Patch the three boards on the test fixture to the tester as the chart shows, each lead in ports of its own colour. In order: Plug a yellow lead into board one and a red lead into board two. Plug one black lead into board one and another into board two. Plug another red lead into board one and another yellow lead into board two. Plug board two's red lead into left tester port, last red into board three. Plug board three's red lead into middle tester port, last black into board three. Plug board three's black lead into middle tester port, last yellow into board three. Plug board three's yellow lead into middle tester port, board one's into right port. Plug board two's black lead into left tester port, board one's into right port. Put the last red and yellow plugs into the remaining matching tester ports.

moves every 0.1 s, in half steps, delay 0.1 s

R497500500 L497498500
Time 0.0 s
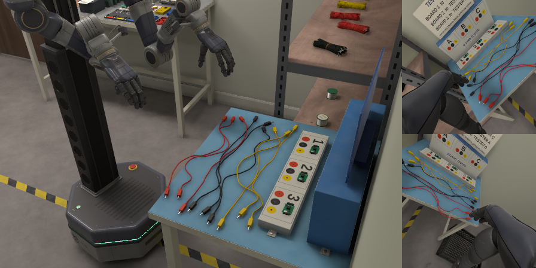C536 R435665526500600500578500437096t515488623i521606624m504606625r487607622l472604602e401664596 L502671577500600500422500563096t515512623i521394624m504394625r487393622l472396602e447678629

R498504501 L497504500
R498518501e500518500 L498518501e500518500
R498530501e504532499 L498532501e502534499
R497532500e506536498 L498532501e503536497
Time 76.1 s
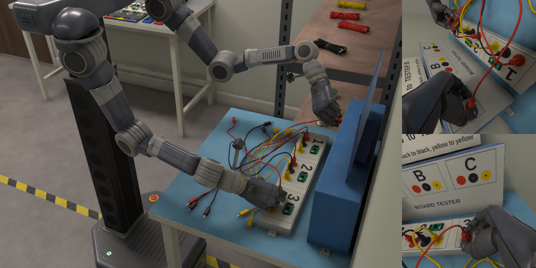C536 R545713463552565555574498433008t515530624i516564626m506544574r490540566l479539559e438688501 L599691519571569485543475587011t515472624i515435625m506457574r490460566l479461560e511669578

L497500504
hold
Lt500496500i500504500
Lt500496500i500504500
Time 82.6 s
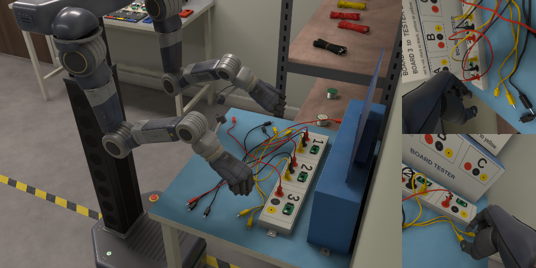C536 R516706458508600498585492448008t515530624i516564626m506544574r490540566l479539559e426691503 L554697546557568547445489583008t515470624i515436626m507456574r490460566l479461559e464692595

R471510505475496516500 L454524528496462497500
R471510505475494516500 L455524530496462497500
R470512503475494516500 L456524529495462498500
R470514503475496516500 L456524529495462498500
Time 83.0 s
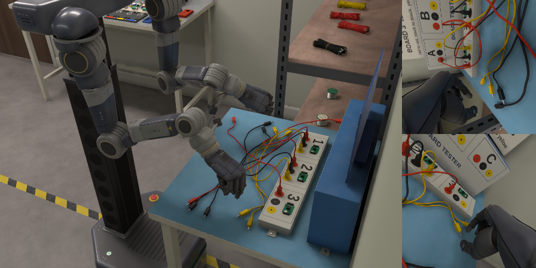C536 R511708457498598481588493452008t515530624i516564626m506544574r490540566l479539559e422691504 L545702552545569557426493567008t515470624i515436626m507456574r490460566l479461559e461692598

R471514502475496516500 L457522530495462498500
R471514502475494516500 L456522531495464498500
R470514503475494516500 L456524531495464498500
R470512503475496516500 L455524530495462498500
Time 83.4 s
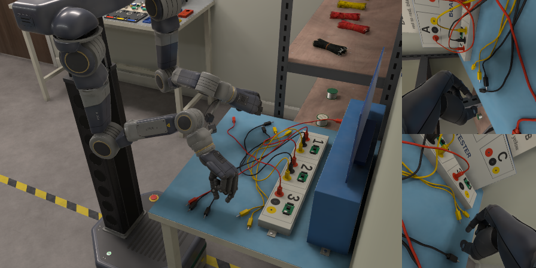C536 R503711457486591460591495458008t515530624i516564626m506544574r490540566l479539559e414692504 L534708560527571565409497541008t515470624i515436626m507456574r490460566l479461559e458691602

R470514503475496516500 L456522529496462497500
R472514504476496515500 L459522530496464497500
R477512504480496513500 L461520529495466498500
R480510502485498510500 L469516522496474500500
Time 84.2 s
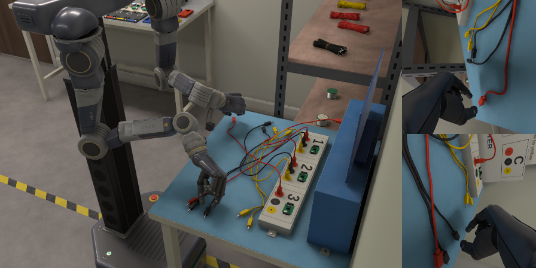C536 R494715457475575438593500463008t515530624i516564626m506544574r490540566l479539559e407691504 L520715569502574567400500503008t515470624i515436626m507456574r490460566l479461559e457691604

hold
hold
hold
L500500500
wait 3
R497514502 L500514500
R496528500498500501500 L499528498499502498500
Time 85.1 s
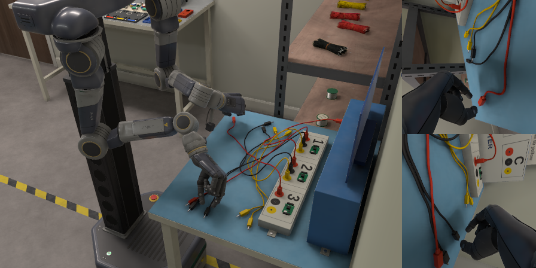C536 R495715457475575438593500463008t515530624i516564626m506544574r490540566l479539559e407691504 L520715569502574567400500503008t515470624i515436626m507456574r490460566l479461559e457691604

R497530499 L498530501
R498524501 L498524501500502500500
R499514503
L498502501
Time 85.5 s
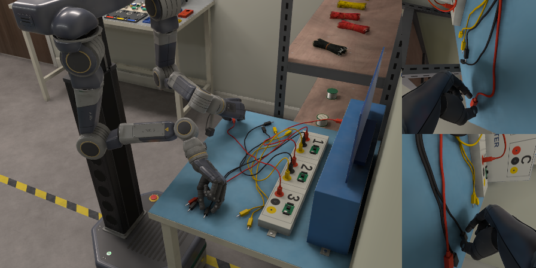C536 R494721457474574438593500462008t515530624i516564626m506544574r490540566l479539559e406691504 L520721569503574567400500504008t515470624i515436626m507456574r490460566l479461559e456691605

hold
Li500500499
Rt500503500i500496500 Lt501496500i501506500
Rt500504500i501495500 Lt501495500
Ri501494500
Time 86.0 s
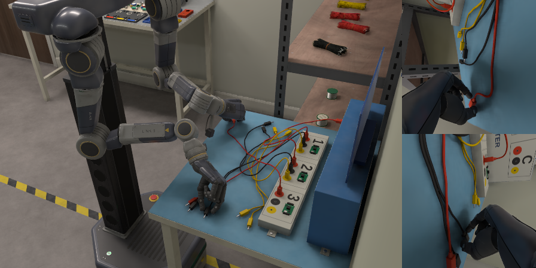C536 R494721457475574438593500463007t515531624i515563626m506544574r490540566l479539559e406691504 L520721569503574567400500504006t515468624i515437626m507456574r490460566l479461559e456691605

Rt500504500i501493499 Lt500495500i501509499
Rt500503500i501492499 L497502502t500495500i501510499
R496502500t500503500i501492499 Lt500495500i502510499
Rt500501500i501496499 Lt500497498i501509497
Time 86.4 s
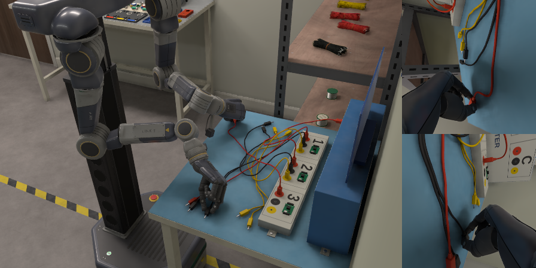C536 R495721457475574438593500463001t515535624i515559627m506544574r490540566l479539559e406691504 L520721569503574567400500504000t515464625i515441627m507456574r490460566l479461559e456691605

Rt501506498i502491497m500500499r500500499l500500499 Lt501492497i502513496m500500498r500500498l500500498
Rt501511496i502487495m500500497r500500497l500500497 Lt502486495i503516494m500500497r500500497l501500497
Rt501512496i502485495l501500497 Lt502483494i502513494m500500497
Rm500500497r500500497 Lt502485495i502511495m500500497r500500497l501499497
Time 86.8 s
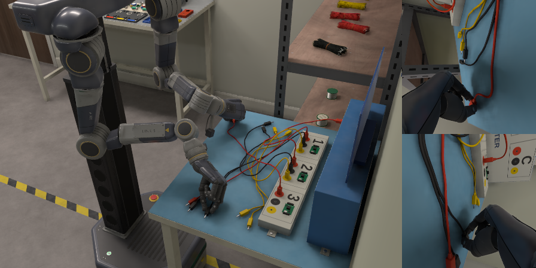C536 R495721457475574438593500463000t515536624i516558626m506544572r490540564l479539558e406691504 L521721569503574567400500504000t515466625i516445626m507456571r490460564l479461557e456691605

Ri503485495m500500497r500500497l501501497 Li502512495m500500497r500500497
Rm500500497 Lt502486495m500500497l500500498
Rm500500497r500500497l500500498 Li502515495m500500497r500500497l500500498
Rm500500497r500500497l500500498
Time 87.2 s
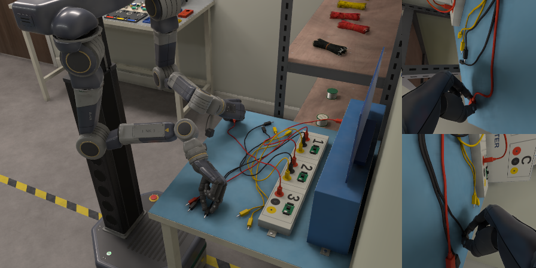C536 R495721457475574438593500463000t515536624i516558626m506544569r491540561l479540554e406691504 L520721569503574567400500504000t515464624i516442626m507456568r490460561l479460555e456691605

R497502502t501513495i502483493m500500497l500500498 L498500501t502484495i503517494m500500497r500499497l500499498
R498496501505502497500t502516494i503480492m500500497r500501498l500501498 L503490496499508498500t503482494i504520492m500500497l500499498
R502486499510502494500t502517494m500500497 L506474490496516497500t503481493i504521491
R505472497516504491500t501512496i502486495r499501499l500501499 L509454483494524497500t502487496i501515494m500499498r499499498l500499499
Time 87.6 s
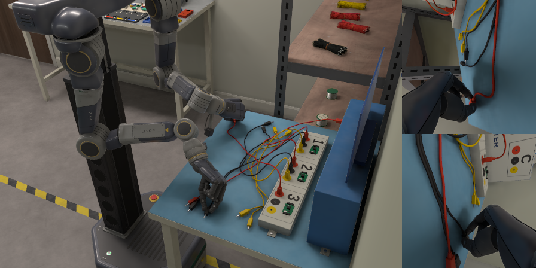C536 R495721457476576440592500462000t515536624i517557626m506544565r491540558l479540552e406691504 L521720568506575566400501508000t515463624i518443627m507456564r490459557l479459552e456691605

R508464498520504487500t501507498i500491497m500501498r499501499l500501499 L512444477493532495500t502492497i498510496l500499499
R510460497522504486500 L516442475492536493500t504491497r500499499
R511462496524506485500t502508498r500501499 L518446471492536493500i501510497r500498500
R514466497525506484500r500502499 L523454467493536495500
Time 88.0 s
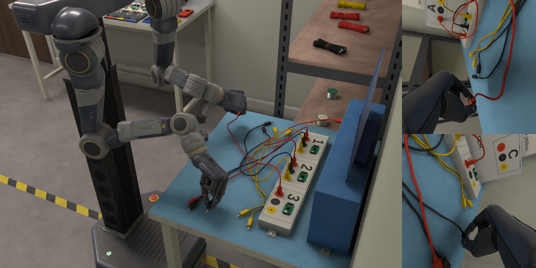C536 R497713457483588455591497458001t515535624i516557626m506545563r490541557l478541551e410692505 L526707562527578557407507535001t516464624i516443626m507455563r490458556l478458551e453690608

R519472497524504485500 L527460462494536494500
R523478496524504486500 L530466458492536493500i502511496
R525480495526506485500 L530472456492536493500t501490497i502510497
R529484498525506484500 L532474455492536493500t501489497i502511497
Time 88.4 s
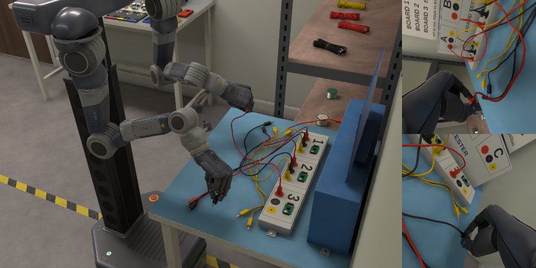C536 R502709456490595471589495455001t516535624i516557626m506545563r490543556l478541551e415692504 L532700553542579545418512556000t516464624i516443626m507455563r490457556l478458551e453690608

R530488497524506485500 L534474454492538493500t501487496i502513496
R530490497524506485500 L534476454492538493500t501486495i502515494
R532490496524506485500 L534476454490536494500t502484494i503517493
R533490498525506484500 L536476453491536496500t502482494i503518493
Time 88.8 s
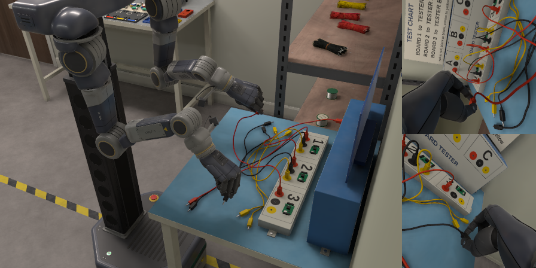C536 R509706456501599489586494449001t516535624i516557626m506545563r490543556l478541551e422691503 L540695542555579526437519576000t516464624i516443626m507455563r490457556l478458551e454691606

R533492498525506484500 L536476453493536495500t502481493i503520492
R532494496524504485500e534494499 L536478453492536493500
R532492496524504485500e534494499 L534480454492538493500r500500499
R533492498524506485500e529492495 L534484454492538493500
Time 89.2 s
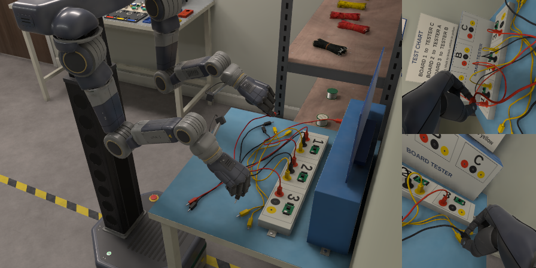C536 R518705456512599508583494445001t516535624i516557626m506545563r490543556l478541551e429690503 L549690530563578505461526588000t516463624i516443626m507455563r490457556l478458551e458692600

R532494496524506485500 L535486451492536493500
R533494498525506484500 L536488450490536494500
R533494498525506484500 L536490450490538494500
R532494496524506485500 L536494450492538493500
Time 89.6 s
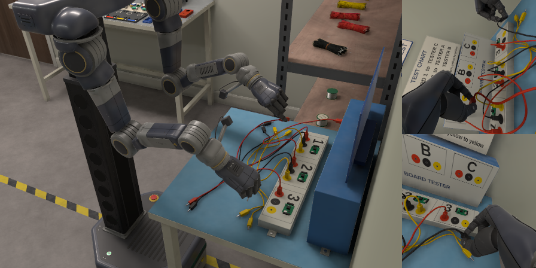C536 R527703456526593528580496440001t516535624i516557626m507545563r490543556l478541551e436688501 L558687517564574480491534594000t516463624i516443626m507455563r490457556l478458551e469691591

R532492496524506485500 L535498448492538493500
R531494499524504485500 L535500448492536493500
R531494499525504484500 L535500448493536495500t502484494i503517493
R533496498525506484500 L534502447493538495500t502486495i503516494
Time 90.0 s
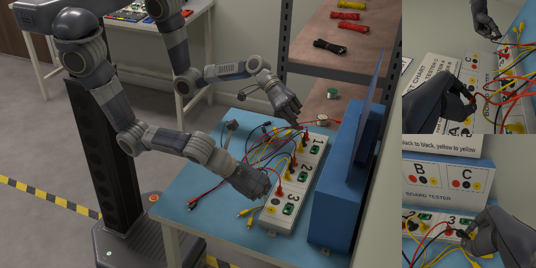C536 R534702456536584541578498437001t516535624i516557626m506545563r490543556l478541551e440687500 L566687506560570461515538591000t516463624i516443626m507455563r490457556l478458551e478689587

R533498498524506486500 L536504446492536493500t502484494i503517494
R527508499521506488500 L541506450492532493500t502485495i503516495
R521518500515504490500 L541510454493528495500t502487496i502514495
R510524501508502493500 L537512468496516497500t501489497i501512496
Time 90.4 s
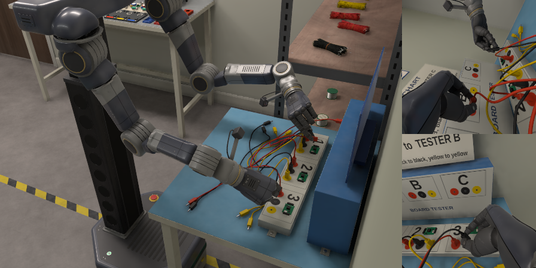C536 R541703456545572553575502434001t516535624i516557626m506545563r490543556l478541551e444685498 L575688494550565443539542582000t516463624i517442627m507455563r490457556l478458551e494682580

R501524502 L528514480t502487496i501514495
R497516502 L514508492t502488496i501512496
L503502498t501490497i501510497
R497498502
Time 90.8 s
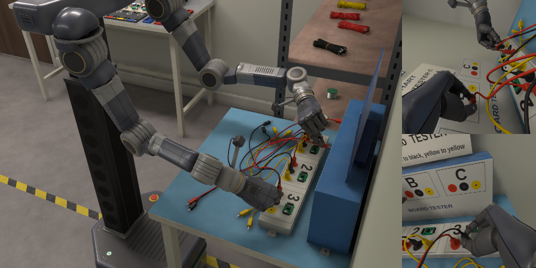C536 R542707456547569554575502433001t516535624i516557626m506545563r490543556l478541551e443685498 L580691490548564440543542580000t516464624i516442626m507455563r490457556l478458551e502675576

hold
hold
hold
hold
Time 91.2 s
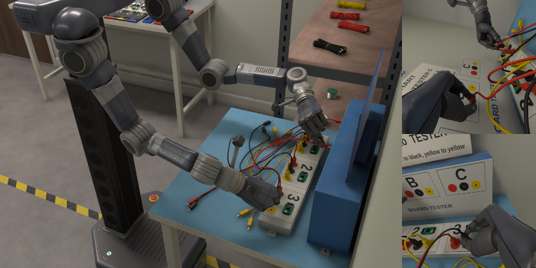C536 R542707456547570554575502433001t516535624i516557626m506545563r490543556l478541551e443685498 L580691489548564440543542580000t516464624i516442627m507455563r490457556l478458551e502675576

hold
hold
hold
hold
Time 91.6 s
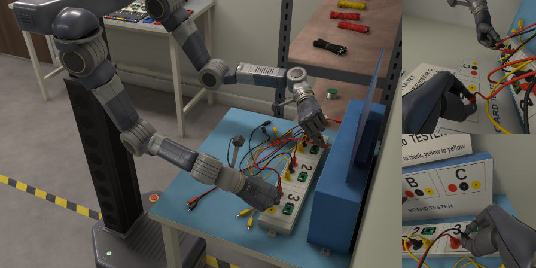C536 R542707456547570554575502433001t516535624i516557626m506545563r490543556l478541551e443685498 L580691490548564440543542580000t516464624i516442627m507455563r490457556l478458551e502675576

hold
hold
hold
R498500501504500495500 L498498501499502498500
R498502501509500491500 L500498500498504497500
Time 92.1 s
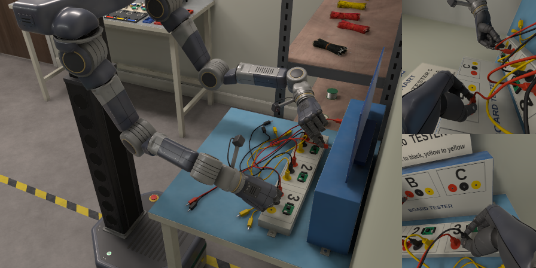C536 R542707456547569555575502433001t516535624i516557626m506545563r490543556l478541551e443686498 L580691489548564440543542580000t516464624i516442627m507455563r490457556l478458551e502675576

R497506499514500488500 L502496499498504497500
R499506498518500483500 L503496498499504498500
R499506498516500484500 L503498498
R497504499511500487500 L503500498499502498500
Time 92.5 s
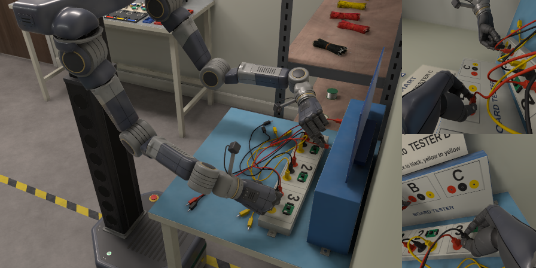C536 R542708456553559561575501434001t516535624i516557626m507545563r490543556l478541551e442686498 L581690489548562438546542578000t516464624i516442627m507455563r490457556l478458551e504674575

R497504499507500492500i501492497 L503498498
R498508501 L503496498
R499510503 L503498498
R498510501 L503498498
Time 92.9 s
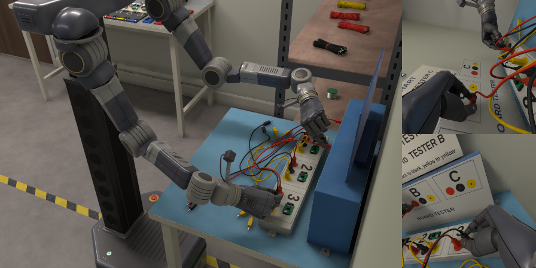C536 R542709456556552564575500434001t516535624i516557626m507545563r490543556l478541551e442686498 L582690488547562437547542577000t516464624i516442627m507455563r490457556l478458551e505673574

Li502511496
Rt500511497 Lt500488496i502513496
Rt500513496i502490497 Lt501486495i503515495
Rt500514495i502488496 Lt501484494i503517494
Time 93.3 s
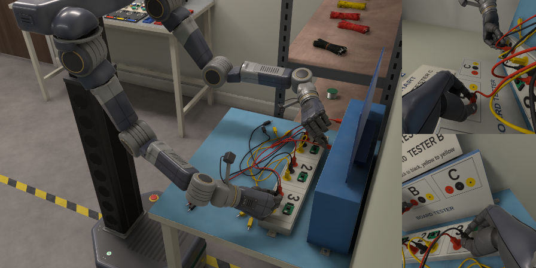C536 R542710455556552564575500434001t516535624i516557625m507545563r490543556l478541551e442686498 L582690488547562437547542577000t516464624i516442626m507455563r490457556l478458551e505672574

Rt500515495i503485495 Lt501483494i503519493
R498502501497500504500t501525489i504474488m500500501r500500501l500500501 L503500501t502472487i505530485m500500501r500500501l500501501
R497500502490500510500t504538479i508462477 L505500502t505460476i509542473
R496498500484500516500t505541476i508459473 L510500501t505458475i510543472
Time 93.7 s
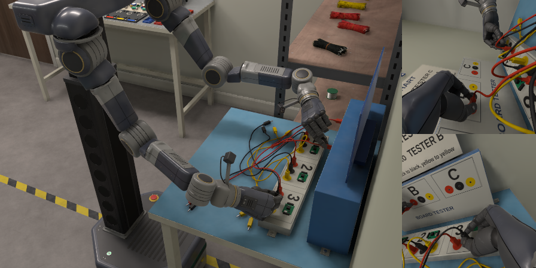C536 R542710455556553564575501434000t517536624i517557626m507545563r490543556l478541551e442686498 L582690488547562437547542577000t517463624i516442626m507455563r490457556l478458551e506672574

R497498499482500517500t504539478i507461475r500500499l500500499 L512498500m500500499l501500500
R497500499484500513500t505539477i509460474m500500499 L513498499i510545471r500500499
R497506502t505540476i509458472 L515498498500498500500t504462477i510546470
R495510503 L519498497i511548469
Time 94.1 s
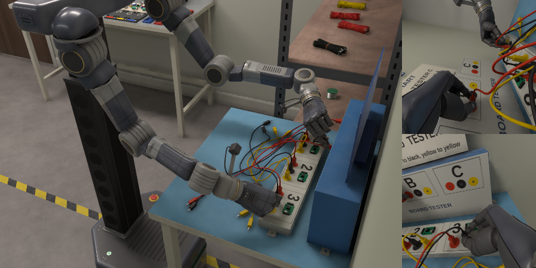C536 R542710455550565557575501434000t516538623i516557626m507545563r490543556l478541551e442686498 L584691488547562437548542577000t517459623i516440627m507455563r490457557l478459551e507671573

R495514503 L522498495
R497518502 L524498494
R497522502
R497526502
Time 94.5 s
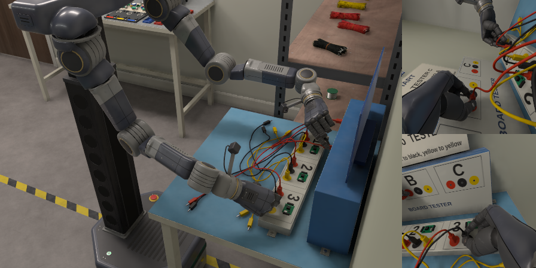C536 R541711456550566556575500433000t515538623i516558626m507545563r490543556l478541551e441686498 L584691488546563437548542577000t519458622i516439627m507455563r490457556l478459551e509669573

R496530500
R496530500
hold
Rt505538478
